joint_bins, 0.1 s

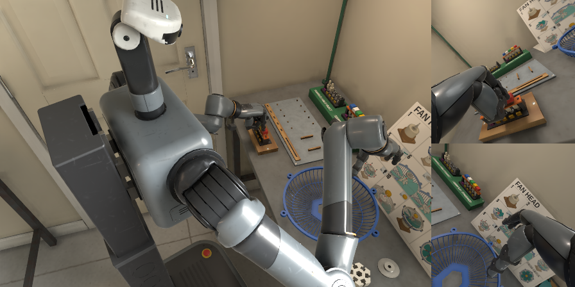R joints 22 49 -19 125 34 -89 43, 558 -233 194, 0 0 -100, 100 0 0, 96, tips 17 -13 122, 29 106 123, 6 107 125, -18 107 121. L joints -9 47 -35 134 -10 -52 56, 470 151 82, 32 -12 -94, -93 13 -34, 0, tips 24 -44 81, 24 -48 124, 6 -44 75, -13 -40 67. Torso joints 664. Base. Camera -69 -530 897, 31 62 -72, 86 -51 -7

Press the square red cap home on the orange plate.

128 128 128 128 128 128 128 255 128 128 128 128 128 128 128 128 128 128 128 128 129 128 128 130 129 126 128 0 128 128 128 128 128 128 128 128 128 128 128 128 128 128 128 128
